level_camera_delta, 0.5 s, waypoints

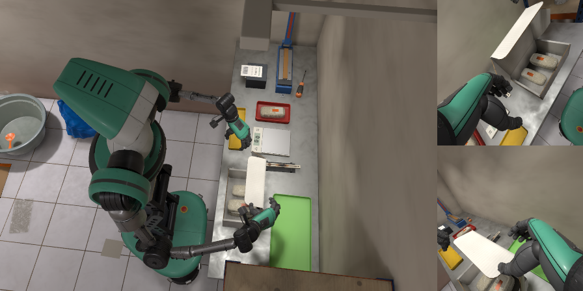R 162 1389 516, -9 65 75, 98 -8 19, 62, tips 14 8 125, 21 86 126, 4 85 125, -12 86 122, -28 88 109. L 66 1451 820, -17 99 0, -81 -14 57, 62, tips 14 -9 125, 21 -85 125, 4 -85 125, -13 -85 121, -28 -88 109. Base. Camera 1687, 0 87 49, 100 0 0

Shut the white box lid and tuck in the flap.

R504524463489475474501t500500500i500500500m500500500r500500500l500499500 L596475496450515501499t500500500i500500500m500500500r500500500l500500500 B500500500
